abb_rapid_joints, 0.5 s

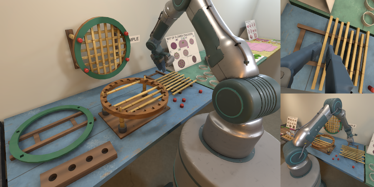R joints 12 46 88 -44 42 -80, 657 -253 87, 8 -49 -87, -98 -18 1, 18. Torso joints 160. Base. Camera -92 427 516, 71 -45 -54, -53 -85 0
MoveAbsJ [12.2,46.4,87.9,-43.5,42.5,-80.3], vmax, fine, tool0;
g_MoveTo 17.7;
Set_torso [160.5];
Set_base [0.0,0.0,0.0];

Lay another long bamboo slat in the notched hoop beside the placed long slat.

MoveAbsJ [12.9,49.0,87.2,-45.1,40.8,-78.9], vmax, fine, tool0;
Set_base [0.1,-0.1,0.0];
